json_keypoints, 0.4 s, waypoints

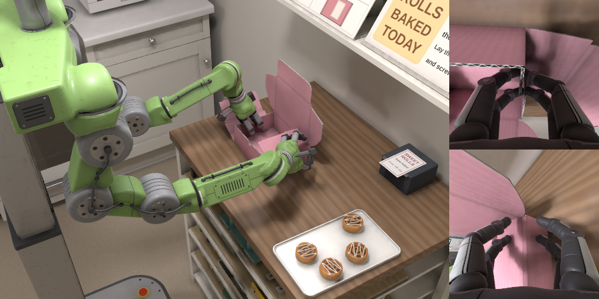R 663 -110 943, 75 51 -43, 0 -65 -76, 41, tips 19 -29 146, 18 29 146, -18 29 147, -18 -32 147. L 622 112 894, 37 0 -93, -1 100 -1, 0, tips 17 1 144, 18 -11 147, -18 -6 142, -18 8 143. Base. Camera -59 -1092 1973, 33 69 -65, 89 -45 -3
{"right": {"points": [573.1, -171.0, 994.7, 662.7, -90.2, 966.7, 662.7, -129.8, 919.8], "thumb": [18.7, -28.7, 146.4], "index": [18.4, 28.6, 146.4], "middle": [-18.4, 28.8, 146.7], "ring": [-18.4, -31.5, 146.9]}, "left": {"points": [577.4, 112.7, 1005.1, 622.3, 122.5, 893.8, 622.5, 102.5, 893.9], "thumb": [17.0, 0.6, 144.0], "index": [18.4, -11.3, 146.8], "middle": [-18.4, -5.7, 141.9], "ring": [-18.4, 7.9, 143.0]}, "base": [0.0, 0.0, 0.000]}

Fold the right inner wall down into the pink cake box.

{"right": {"points": [574.8, -131.8, 999.3, 663.8, -75.8, 936.9, 663.8, -118.1, 916.6], "thumb": [18.7, -21.9, 146.3], "index": [18.4, 20.5, 145.9], "middle": [-18.4, 22.6, 146.2], "ring": [-18.4, -28.5, 145.7]}, "left": {"points": [575.6, 113.2, 997.3, 620.4, 123.5, 886.0, 620.7, 103.5, 886.1], "thumb": [17.9, -24.4, 126.9], "index": [18.4, 32.3, 115.4], "middle": [-18.4, 9.2, 134.0], "ring": [-18.4, -4.1, 137.8]}}
